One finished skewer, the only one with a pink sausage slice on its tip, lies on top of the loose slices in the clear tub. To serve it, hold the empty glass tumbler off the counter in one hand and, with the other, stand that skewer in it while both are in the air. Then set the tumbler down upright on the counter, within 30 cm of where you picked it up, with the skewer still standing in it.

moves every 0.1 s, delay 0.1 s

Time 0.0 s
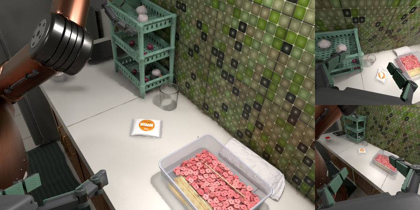C542 R461609321534548581592466482138e416644217 L478600471570569520517512402138e451571375

hold
R500502503 L500499499
R502506507500501501500 L500499496
R504513515501502502500 L501497492
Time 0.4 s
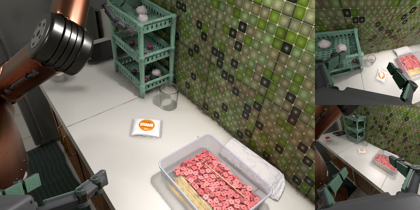C542 R461609321534548581592466482138e416644217 L478600471570569520517512402138e451571374

R508521524501504502500 L502495487
R510529533502505503500 L503493482
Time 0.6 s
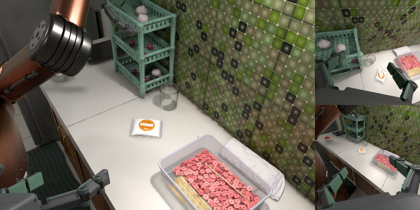C542 R461610323534549580592467481138e416644218 L478600470570569520517512402138e450571373

R513535540502506504500 L504492478
R514538545502507504500 L505491476500501501500
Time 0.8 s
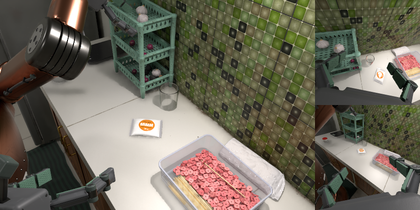C542 R463615328536549580592469478138e418646219 L479599467570569520517512402138e450572371

R515540546502507504500 L507491475500503501490
R514540547502507504500 L510492476500506502500
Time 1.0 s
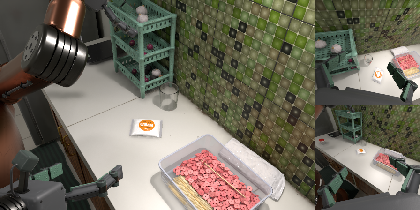C542 R466622336537549579592472474138e421648222 L479597463570569520517512402138e448574367

R514540547503507505500 L512494478500508503485
R514539547503507505500 L515494478500511505500
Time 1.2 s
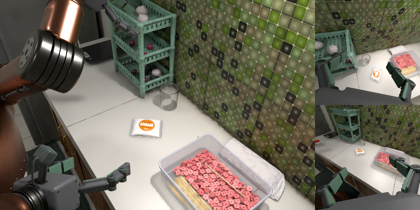C542 R469629344540549578592474470138e425650226 L481596459570569519514512402130e447575364

R515537548502507504500e526517535 L516495479500512506492
R514531551502507504500 L517495479500513506500e491490499
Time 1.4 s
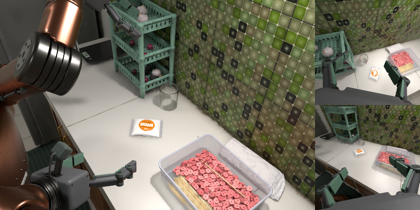C542 R471636352541549577591478465138e429652231 L484595455569571515508513401122e447575363

R514526554502507504500 L517495480500512506488e485485497
R514521557502507504500 L517494479500512505500e484484498
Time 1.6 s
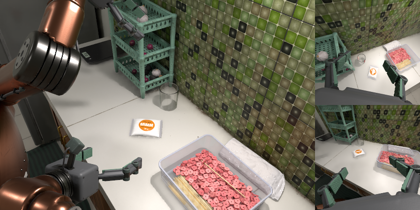C542 R474642361543549576590481461138e434655237 L487594451566574510500513401114e446574363

R513517559502506504500 L516494479500512505489
R513516560502506504500 L516495480500512505500
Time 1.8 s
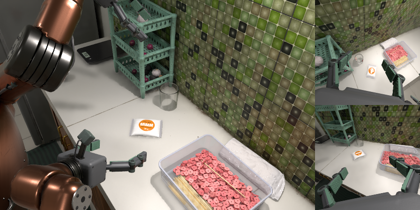C542 R476646371545549575589484458138e439657246 L490593447564576505492513401106e443571362

R514515560502506504500 L514496483500511504500
R513514560502507504500 L510496488500508503500e498495503
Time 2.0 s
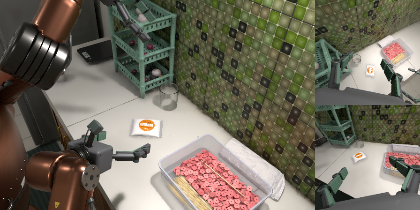C542 R479649381546549574588487454138e444657255 L493592443562579500484513402100e442570362

R513513560502507504500 L506497492500505502500e494493501
R513513561502507503500 L503498496500503501500e494493500
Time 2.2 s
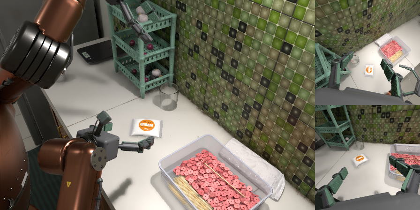C542 R481652392547550573587490451138e448658266 L495592441560580497478513403100e442570363

R513514561502507503500
R513514561502506503500
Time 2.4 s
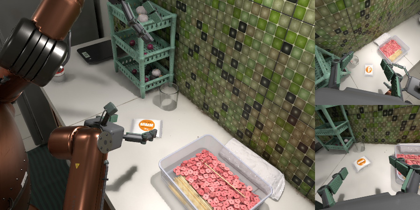C542 R483654402549550571585492447138e451658276 L496591440559581496476512404100e441568363

R513514560502506504500
R514515559502506504500
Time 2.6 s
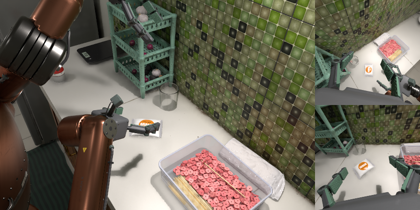C542 R486657413551550570583494444138e452658287 L496591440559581496476512404100e440568363

R515515557502506503493
R516515555501504502500
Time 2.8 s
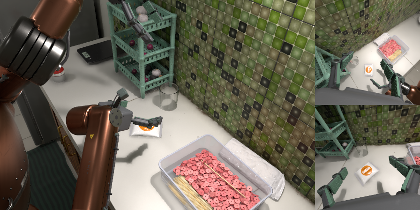C542 R488660424551551569581498441138e452658297 L496591440559581496476512404100e440568363

R517515552501503501487
R518514546
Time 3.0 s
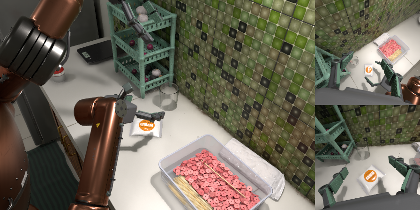C542 R491662434552552568579499439133e451657307 L496591440559580496476512404100e440568363

R517514540
R514510531
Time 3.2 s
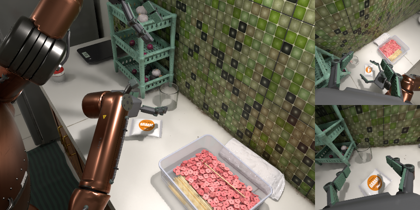C542 R494665442553552567579500438125e450656315 L496591440559580496476512404100e440568363

R510508522
R506504512
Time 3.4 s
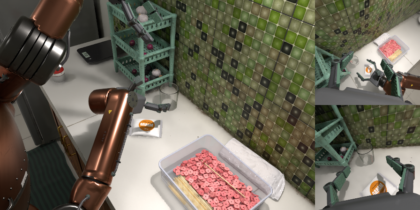C542 R497667449553552567579500438125e449655321 L496591440559580496476512404100e440568363

hold
hold
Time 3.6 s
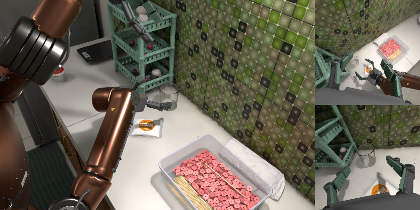C542 R498669452553552567578500438125e448655323 L496591440559581495476512404100e440568363

hold
hold
R500500501
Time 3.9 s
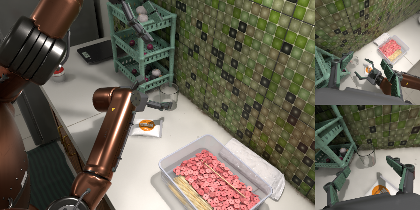C542 R498669452553551567578500438125e448655324 L496591440559581495476512404100e440568363

R502501504
R505503508500500500481e500492507
R511507514e500484512
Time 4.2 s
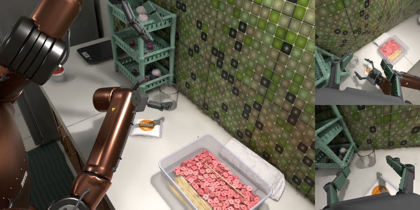C542 R499669452553551567578500438125e448655324 L496591440559581495476512404100e440568363

R515510520500500500478e499478519
R519514525e494480527
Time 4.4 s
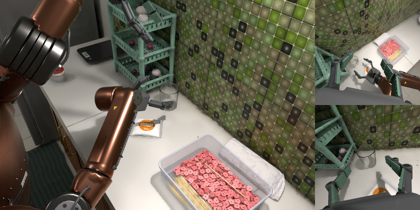C542 R500670454553552567578500438117e448652326 L496591440559581495476512404100e440568363

R520517527500500500488e490480532
R520517526e486487533
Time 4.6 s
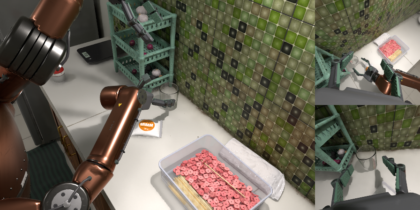C542 R504672458553552567578500438101e447648330 L496591440559580495476512404100e440568363

R517515522e485491531
R512511515
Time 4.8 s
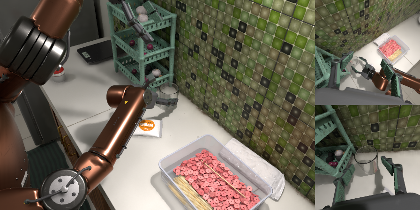C542 R507675463553552567578500438096e445645336 L496591440559580495476512404100e440568363

R508507510
hold
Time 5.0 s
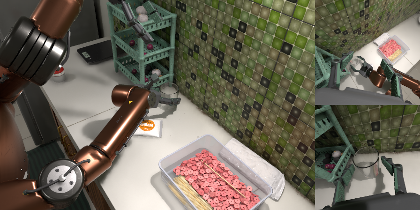C542 R510678467553552567579500438096e442644341 L496591440559581495476512404100e440568363

R501501502
hold
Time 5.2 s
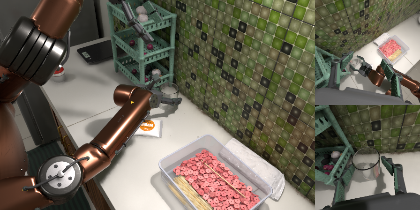C542 R511679468553552567578500438096e441644343 L496591440559581495476512404100e440568363

R500500500500500500492 L500500499
hold
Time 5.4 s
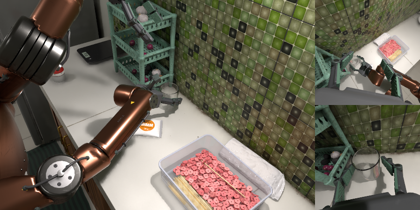C542 R511679468553552567578500438096e441644343 L496591440559581495476512404100e440568363

hold
hold
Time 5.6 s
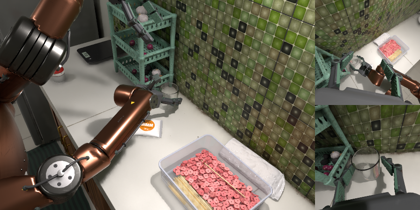C542 R511679468553552567578500438093e441644344 L496591440559581495476512404100e440568363

R499499500501500500472
hold
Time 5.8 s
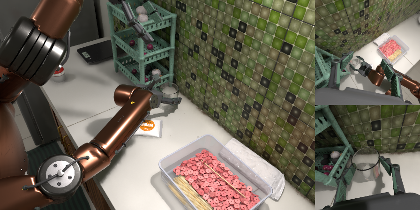C542 R511679468553552567578500438088e441644344 L496591440559581495476512404100e440568363

R500500499
hold
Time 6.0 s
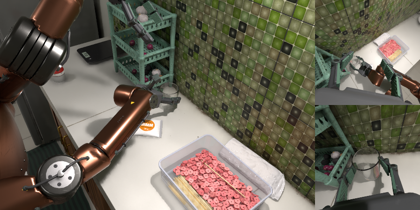C542 R511679468553551567578500438078e441644343 L496591440559581495476512404100e440568363

hold
hold
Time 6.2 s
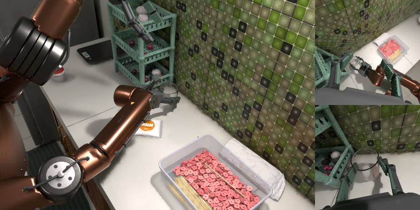C542 R511679468553551567578500438075e441645343 L496591440559581495476512404100e440568363

hold
hold
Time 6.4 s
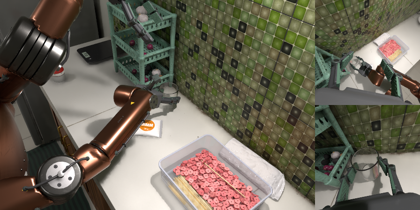C542 R511679468553551567578500438074e441645343 L496591440559581495476512404100e440568363

hold
hold
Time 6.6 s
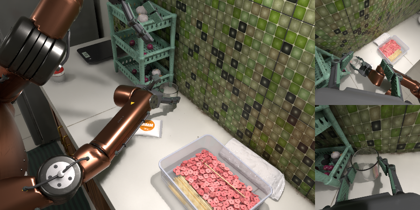C542 R511679468553551567578500438074e441645343 L496591440559581495476512404100e440568363

R499497499
R498494497
R496488494
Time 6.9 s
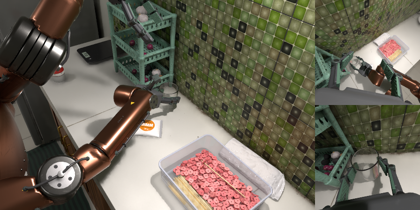C542 R511679468553552567578500438074e441645343 L496592440559581495476512404100e440568363

R494481490
R491475483
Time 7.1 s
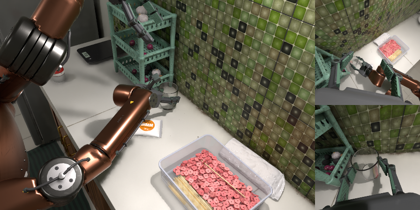C542 R510677467553551567578500438074e442644342 L496592440559581495476512404100e440568363

R488471476
R488470467500500500500
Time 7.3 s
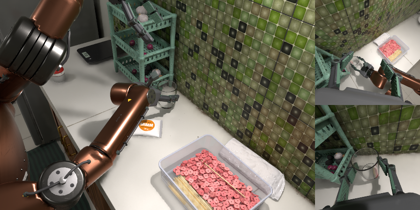C542 R509672464553551567578500438074e444643338 L496591440559581495476512404100e440568363

R489470460
R493473454499501500500
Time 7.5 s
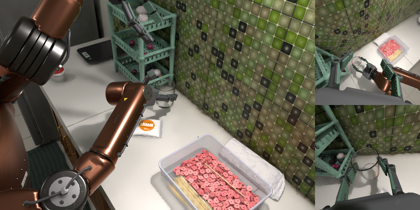C542 R507667458554551567578500438074e448643331 L496591440559581495476512404100e440568363

R497475450
R503478446500502500500
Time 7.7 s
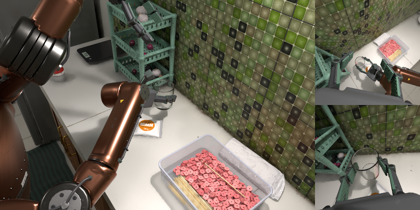C542 R505663450554551567578500437074e451642323 L496591440559581495476512404100e440568363

R506480443
R509481440500502501500 L502502496
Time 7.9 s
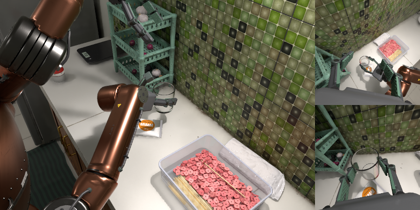C542 R506659440555551566577500436074e454641314 L496591440559581495476512404100e440568363

R509482440500502501500 L506506492500502501492
R508483440500503500500 L513513483500504502500
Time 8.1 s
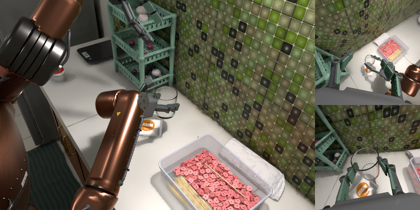C542 R508656430555551566576500435074e455641305 L496592439559581495476512404100e440568363

R506487439500503500500 L520519475500506503485
R503490438 L528526466501508504500
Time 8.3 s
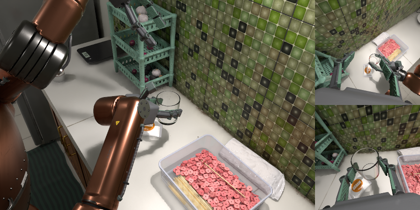C542 R509654419557551565575500434074e456641296 L499594436558581493473512404089e441570362

R502494437500502500500 L533531460501510504489e504522483
R500497437500502500500 L536534456501511505500
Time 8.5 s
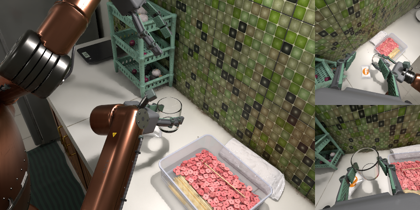C542 R509652408558551564574500433074e456642286 L504599430555583491468511406082e442573359

R499498438 L536535456500511505486
R498498437500502500500 L536534456500511505500
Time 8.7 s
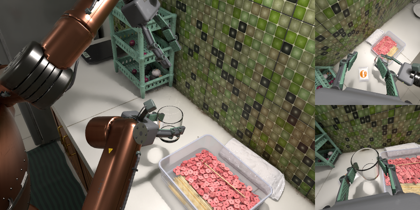C542 R509652397559551563573500432074e454643276 L511605422552585488461511409073e443577356

R499499437500502500500 L536534456500511505486
R499499437500503500500 L536534456500511504500
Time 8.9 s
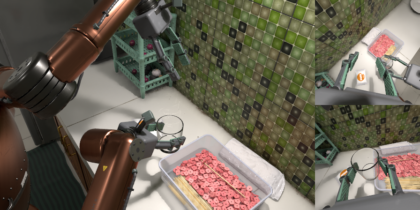C542 R509652386559551562573500431074e452644266 L517611415548586485455509411065e444582354

R499498437 L536534456500511504486e506519494
R498498437500502501500 L536535457500511504500e506517496
